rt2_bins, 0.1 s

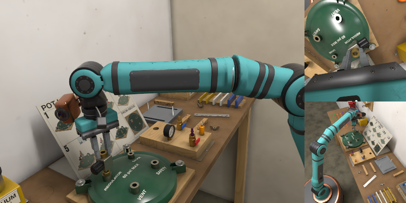R 491 644 1035, 0 0 -100, -6 100 0, 24. Camera -115 829 1429, 79 -48 -37, -55 -83 -8

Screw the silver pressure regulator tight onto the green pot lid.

0 128 128 128 128 128 88 255
